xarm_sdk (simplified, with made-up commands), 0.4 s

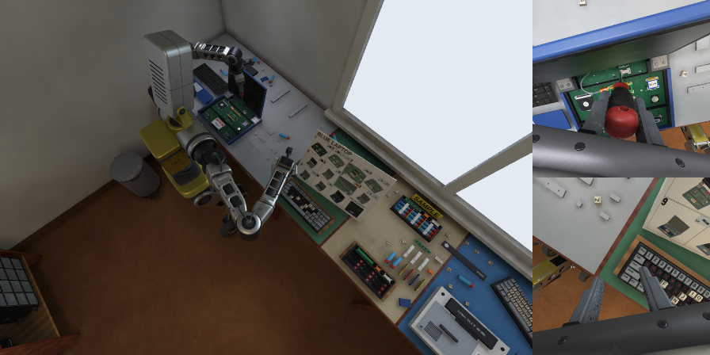R 304 -356 173, 16 20 -97, 76 -65 0, 48. L 442 186 208, 3 -1 -100, -38 -92 0, 32. Base. Camera -53 -726 1268, 23 34 -91, 79 -61 -2
right.set_servo_cartesian([303.7, -356.3, 172.9, -179.7, -14.9, 49.7])
right.set_gripper_position(369)
left.set_servo_cartesian([442.5, 186.3, 208.1, -180.0, -1.6, -22.5])
left.set_gripper_position(247)
base.move(0.0, 0.0, 0.0)

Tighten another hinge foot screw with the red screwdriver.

right.set_servo_cartesian([303.7, -356.3, 172.7, -179.7, -14.9, 49.6])
left.set_servo_cartesian([447.4, 139.3, 209.9, -179.8, -1.1, 26.3])
left.set_gripper_position(228)
